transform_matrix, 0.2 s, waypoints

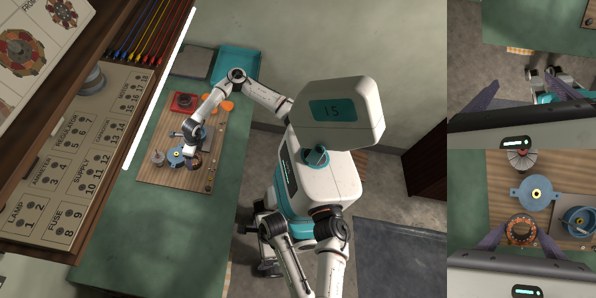R 496 -218 942, 0 0 -100, -33 -94 0, 88. L 273 240 1080, 0 0 -100, 0 -100 0, 128. Base. Camera 484 462 2103, -10 -53 -84, -99 9 6
right matrix: 0.942 -0.334 -0.005 0.496 -0.334 -0.942 0.000 -0.218 -0.004 0.001 -1.000 0.942; gripper: 0.088
left matrix: 1.000 0.001 -0.001 0.273 0.001 -1.000 0.000 0.240 -0.001 0.000 -1.000 1.080; gripper: 0.128
base: 0.000 0.000 0.000

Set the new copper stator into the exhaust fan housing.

right matrix: 0.895 -0.447 0.002 0.494 -0.447 -0.895 0.007 -0.229 -0.001 -0.007 -1.000 0.997; gripper: 0.078
left matrix: 1.000 0.001 0.000 0.272 0.001 -1.000 0.000 0.240 0.000 0.000 -1.000 1.080
